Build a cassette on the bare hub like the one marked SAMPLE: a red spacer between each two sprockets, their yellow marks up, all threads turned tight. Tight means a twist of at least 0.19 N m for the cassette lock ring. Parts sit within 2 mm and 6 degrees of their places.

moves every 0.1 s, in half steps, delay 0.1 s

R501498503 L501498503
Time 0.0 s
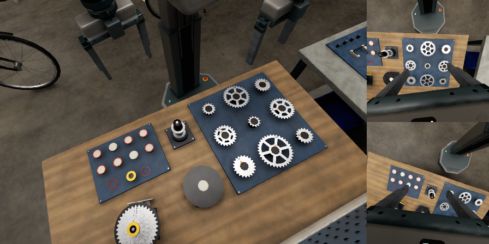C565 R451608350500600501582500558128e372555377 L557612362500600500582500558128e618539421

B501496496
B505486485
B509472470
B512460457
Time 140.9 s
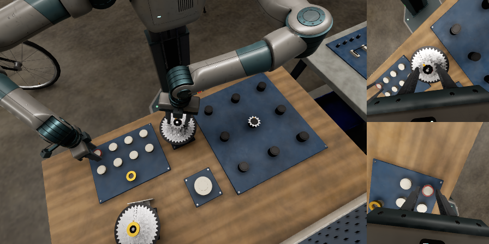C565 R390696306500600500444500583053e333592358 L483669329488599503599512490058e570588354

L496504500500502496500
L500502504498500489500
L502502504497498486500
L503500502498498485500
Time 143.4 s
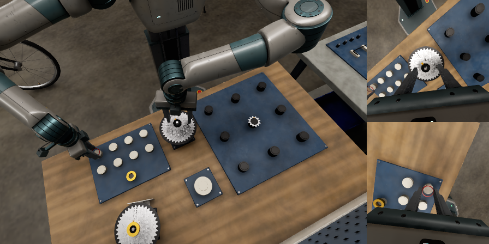C565 R391691306500600500444500583039e332591359 L486663329498600502600502493069e567582353

R585444523498500499500 L621500518500482500500
R610446528 L628506518500482500500
R623450531 L627512517501480498500
R624450532498500499500e555502429 L624520518499480497500
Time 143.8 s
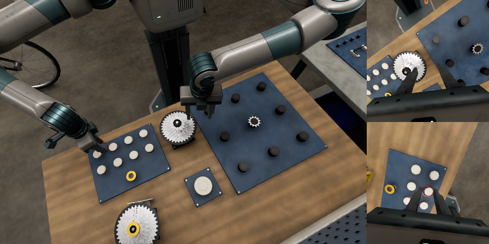C565 R409680311500600499444501583039e337591353 L510662332498600501600502506069e589579362

R623452534e563502424 L621532518501480498500
R623452534e573498419 L619540519498480499500
R625452535499500497500e581500419 L617548518500480500500
R626450533e588500419 L617552518499482497500
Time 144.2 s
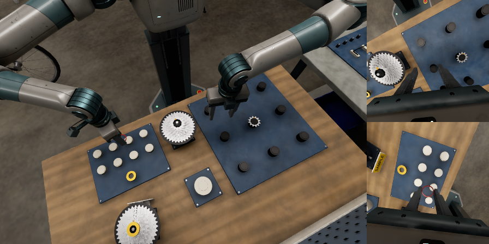C565 R431672316501600498444502583039e349591339 L531669335498600500598502518069e606583374

R626452533e598494418 L613554516499482497500
R626456533498498499500 L612556517499480497500
R628464534 L612556517498480499500
R632472535 L611554516498480499500
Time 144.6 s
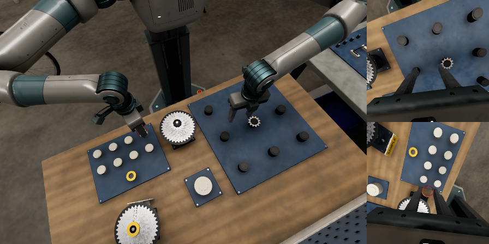C565 R453664322501600497443504582039e368590324 L552680337499600500595501530069e618588386

R634482536498500499500 L595546515498484499500
R629494535e637508443 L575536512501486498500
R608506529498500496500e616508460 L548522507501490498500
R581514521 L526512505
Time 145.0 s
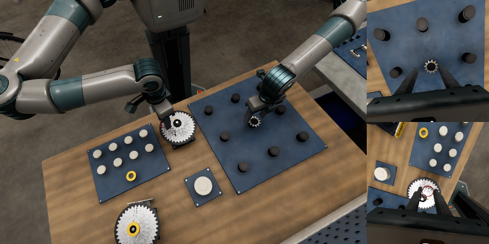C565 R476663327502600496443504582039e392591314 L567687339499600500592500538069e624591395

R546516513 L508502503498498499500
R519514507 L501498503
hold
hold
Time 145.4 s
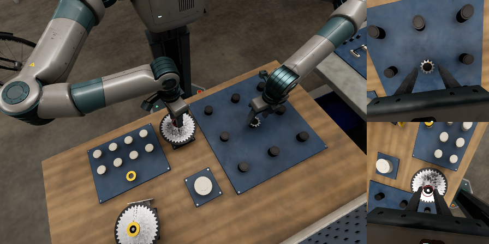C565 R483666329503600495443505582039e398593312 L568688339500600500592500539069e625592396

hold
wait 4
R496500502 L497498501
hold
hold
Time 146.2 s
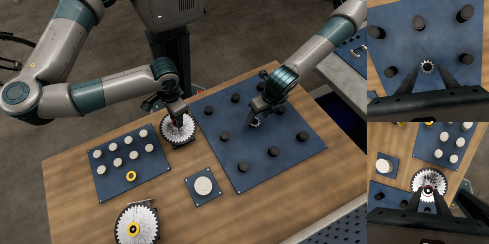C565 R482666329503600495443505582039e398593312 L568688339500600500592500539069e625592396

R499498502
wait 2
R499504502 L499510502
R498512503 L499522502
R498514503 L498526503e492510490
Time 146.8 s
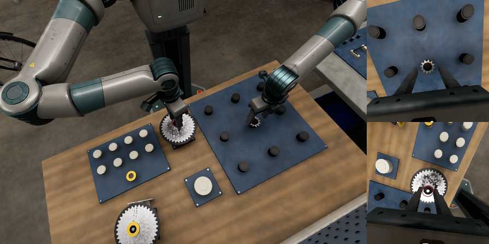C565 R482666329503600495443506582039e398593312 L568688339500600500592500539069e625592396

R499512502 L497522501
R500508500502500501500 L497514501
R502504501 L499510502
R502502501505500503500
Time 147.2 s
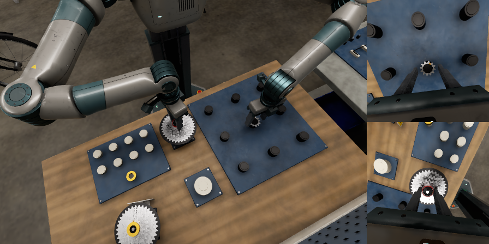C565 R482668329503600496443505582039e398595312 L567692339500600500592500539069e624593395

R499502502507500504500
R499502502507500504500 L499500502
hold
hold
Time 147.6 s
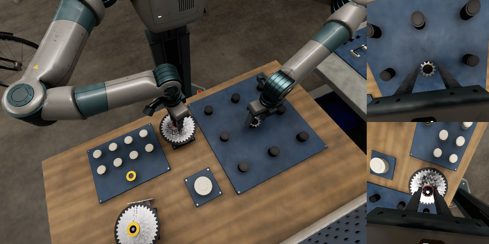C565 R482669329501600500443500582039e399595312 L567693339500600500592500539069e624594395

hold
R499500502
R497502501500500500511 L499498502500500500460
L499498502500500500460
L499498502500500500460
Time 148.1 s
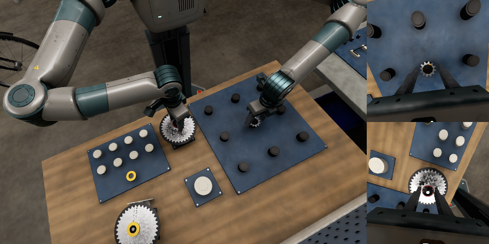C565 R482670329500600500443500582050e399596312 L567693339500600500592500539050e624594395

L499498502500500500490
R501496503 L499498502500500500490
R501488503 L499492502500500500490
R499474502500498500504 L499484502
R491458496500482500500 L499470502
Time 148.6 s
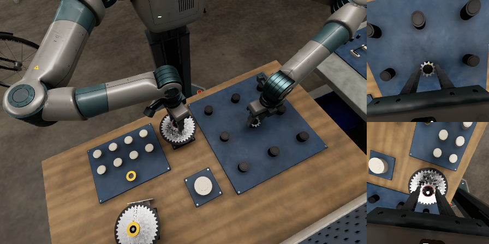C565 R482669329500600500443500582052e399595312 L567693339500600500592500539050e624594395

R478448486500460500500 L496458502
R459460464499432502500 L478450500500496500500
R441480448499412502500e440474516 L459446497500492500500
R429498436500402500500e428484523 L431450494499490502500
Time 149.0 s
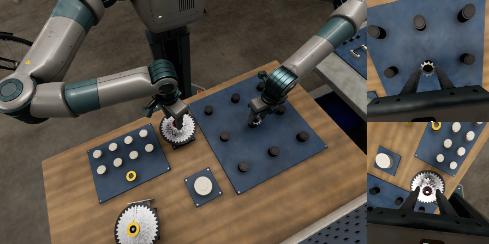C565 R478661324500600500422500563054e392590313 L566686339499600499591501541050e624590394

R428502435500398500500e427486525 L414454490499486502500
R429508436500398500500 L402458490498484503500
R431510437498398499500 L399460490498482503500
R433516438498396499500 L399460490498482503500
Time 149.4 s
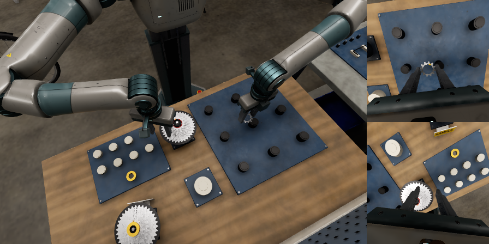C565 R467662314500600500401500513054e382588317 L553679337499600499588502547050e619588387

R433526441497394501500 L398458489498482503500
R435536442499394502500e460506522 L398458489498482503500e440484438
R439544444499394502500e467508519 L396458488497480505500e436484440
R440550445499392502500e473512516 L395458490497480505500e431482444
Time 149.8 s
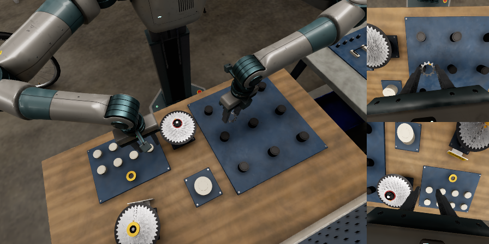C565 R453668301500600500417500444054e371589323 L532671335497600497581504558050e606584374

R444556447497392501500e476518515 L395462490497480505500e427486444
R445558448498392499500e480516513 L395466490498482503500
R444558450498392499500 L393474489498482503500
R444556450499392502500 L392482488498480503500
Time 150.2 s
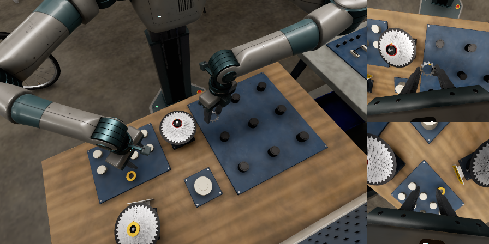C565 R444677293500600500462500407054e367591325 L515665333496600495574506567050e596582366

R451550454497398501500 L389490488497480505500
R458544461499412502500 L384496488495480504500
R468532472499432502500 L395504490495482504500
R480518483498454499500 L413510492495484504500
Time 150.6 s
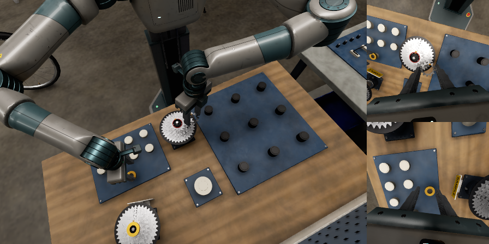C565 R435687284500600500524500403054e365594327 L495663330495600493565508575050e579583357

R491508492498472499500 L443516497496486502500
L471514501
L492510502499496502500
L500504500499498502500
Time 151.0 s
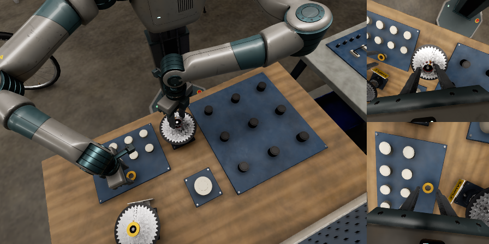C565 R432690281501600500545500411054e365595327 L482666328495599491558511581050e568585353

hold
L501498503
hold
hold
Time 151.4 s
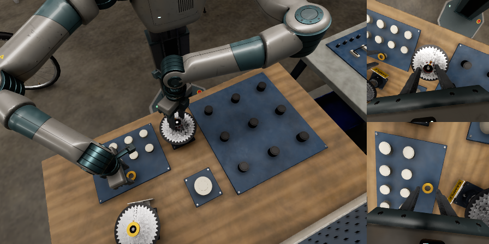C565 R432689281500600500545500411054e365595327 L483666328494599491558511581050e568586353

hold
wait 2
R502496504 L503498502
R505496503 L505498503
hold
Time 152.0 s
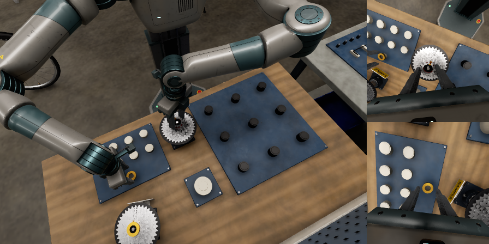C565 R432689281500600500545500410054e364595327 L483666328494599491558511581050e568586353

hold
hold
hold
R500512504 L501506506502500501500
R501524506 L500512507
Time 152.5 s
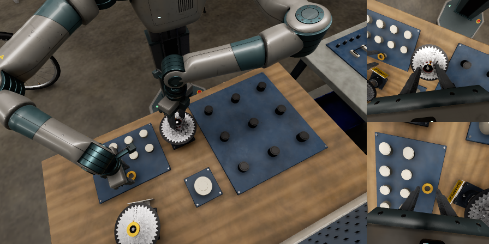C565 R433689281500600500545500411054e365595327 L483666328494599491558511581050e569586353

R502530504 L500514507
R503524502 L500510504
R502516504 L499506502
R502510504 L497502498
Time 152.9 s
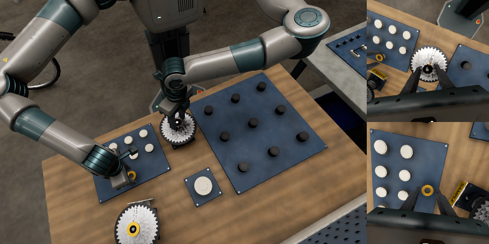C565 R433695281500600500545500410054e366598326 L483669329494599491558511581050e569587354

R501504503 L499502497
R501502503 L502502494500502500500
L501502498504502498500
L500502500508502495500
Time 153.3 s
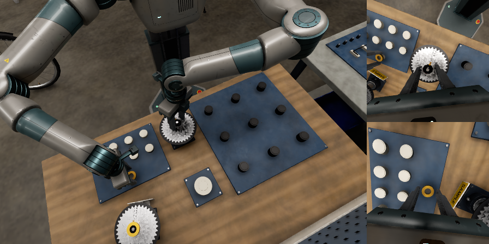C565 R433696282500600500545500410054e366598326 L483669328494600492558510581050e568588353

L501502503510500492500
L502502504511498490500
hold
L502498504504498498500
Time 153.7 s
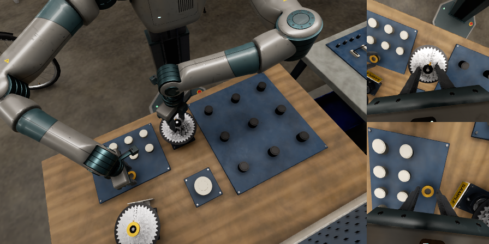C565 R433696282500600500545500410054e366599326 L483670328499600499558501581050e565588352

hold
hold
R502498501
R502498501500500500460 L503498502500500500511
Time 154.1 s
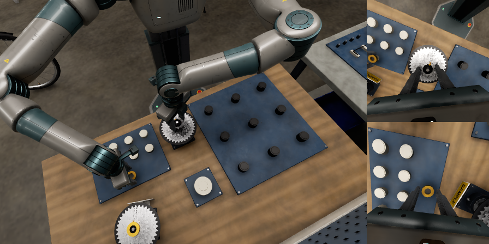C565 R433696282500600500545500410054e366598326 L483670329499600500558501582050e564588352

R501498503500500500460
R501498503500500500460
R501496503500500500490 L501498503
R501496503499500502490
R501490503499500502490 L500486504
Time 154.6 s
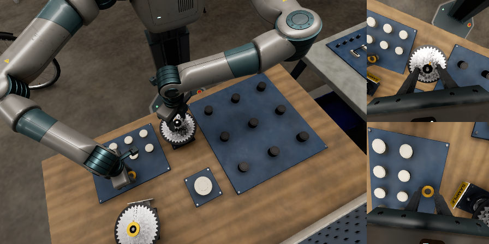C565 R433696282500600500545500411039e366599326 L483670328499600500558500582061e564588352

R501482503 L502474504
R501468503500500500500 L515454510
R504458505500498500500e499478497 L532446516e531460508
R514446516500482500500 L563456531
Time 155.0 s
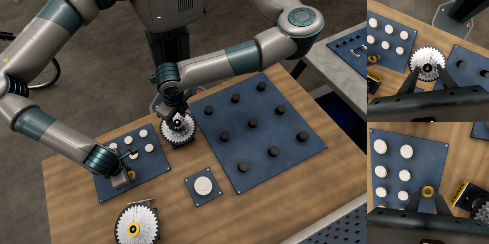C565 R433694281500600500545500411039e366597327 L483666329499600500558500582061e565585352

R529440528500462500500 L589478543
R550436548502436501500 L607494552
R564436563502416501500 L612498555501500498500
R573438571502402501500 L610494554
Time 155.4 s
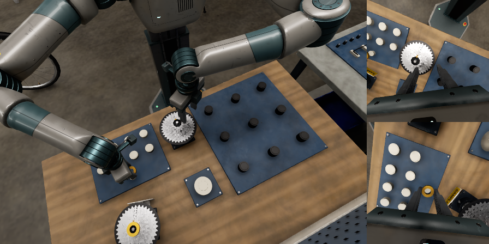C565 R437684286500600499562499421039e365593326 L497661335499600500558501582061e579581357

R574438574500394500500e533472478 L610490554
R574438574502392501500e537468476 L609486553
R574438574502392501500e546466473 L609480553
R577442576502392501500 L609476553
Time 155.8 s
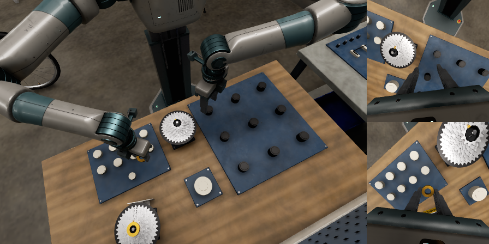C565 R450673298500600499596500474039e370588323 L517659344499600500558501582061e598579368

R579450577502392501500 L607474552
R582458579502392501500 L596474547e581482581
R585470583502390501500 L581476540e562480570
R586482584500390500500 L559482531
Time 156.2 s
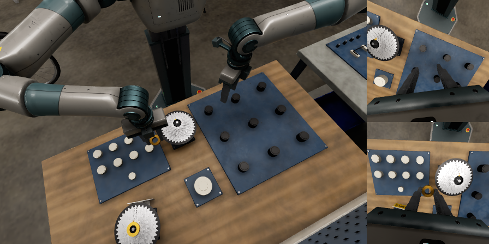C565 R464664311500600500592500540039e380583318 L536655353499600500558501582061e615576383

R581492581501394498500e592496471 L539488520
R568500568501406498500 L520492510
R552510552503424499500
R529514533500446500500
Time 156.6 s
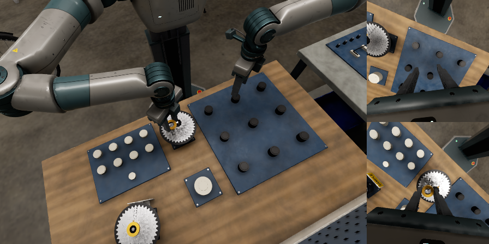C565 R480662326500600500543500590039e399582311 L544653357499600500558500582061e621574391

R514512516500466500500
R501506506 L498498503498500499500
hold
R499500502
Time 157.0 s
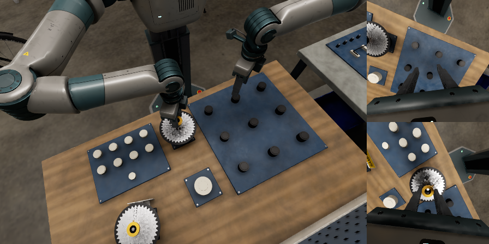C565 R483664329499600500523500597039e401583311 L544653357500600500558500582061e621574391

hold
hold
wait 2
R496498502 L497498501
hold
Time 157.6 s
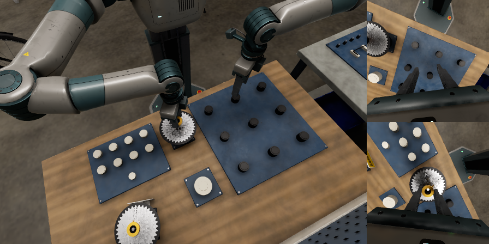C565 R483664329499600500524500597039e401583311 L544653357500600499558500582061e621574391

hold
hold
hold
R499504502
R499510502
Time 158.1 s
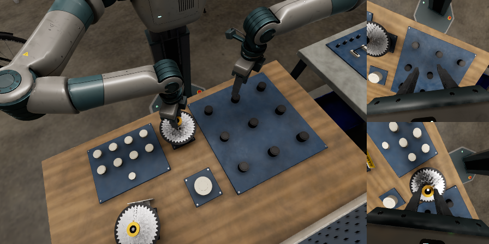C565 R482664329500600500524500597039e401583311 L544653357500600499558500582061e621574390

R499512502
R499508502
R501506503
R500504504501502498500
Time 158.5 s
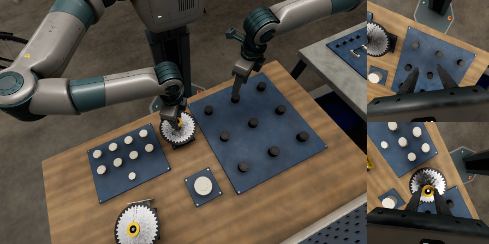C565 R482666329500600500524500597039e401584311 L544653357500600499558500582061e621574390

R499502502501514498500
R499500502498534499500
R499500502500568500500
R499500502500596500500e500508500
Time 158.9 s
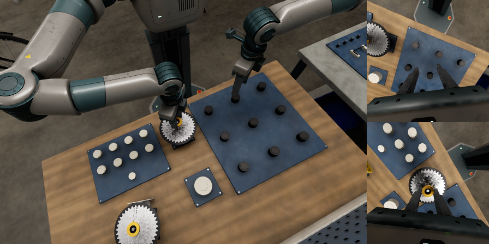C565 R482667329500600500542500591039e400585311 L544653357500600499558500582061e621574390

R499500502500616500500
R499500502500624500500
R499500502498626499500
R500500500498626499500e500508500
